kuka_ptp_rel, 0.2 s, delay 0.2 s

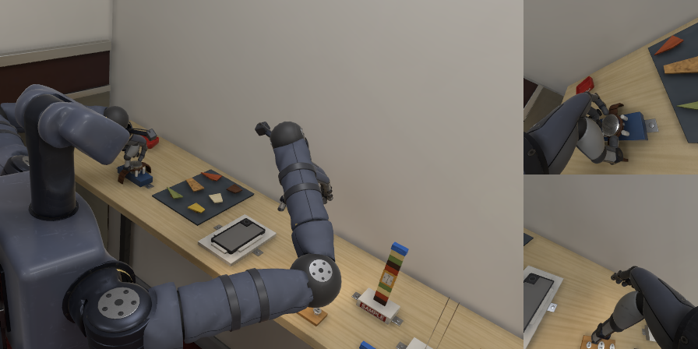R joints 97 23 -67 88 62 -98 57, 607 -71 214, 0 0 -100, 100 0 0, 96, tips 15 -12 123, 21 106 124, 4 106 125, -13 107 122, -28 104 102. L joints 62 91 -60 117 59 -74 65, 465 487 41, -1 0 -100, -82 -57 1, 27, tips 16 -18 107, 16 -75 108, 6 -45 63, -10 -42 56, -22 -42 51. Torso joints 576. Camera -199 -741 855, 61 62 -49, 76 -62 16

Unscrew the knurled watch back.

R: PTP_REL {A1 0.03, A2 0.05, A3 0.03, A4 0.17, A5 0.02, A6 -0.08, A7 0.10}
L: PTP_REL {A1 -0.30, A2 0.36, A3 0.00, A4 -5.90, A5 17.00, A6 5.11, A7 -28.92}
L: GRIP(28.8)
L: SET_middle({middle_x 0.0, middle_y 0.0, middle_z 2.8})
L: SET_ring({ring_x 0.0, ring_y -0.7, ring_z 3.3})
L: SET_little({little_x 0.8, little_y 2.6, little_z 4.1})
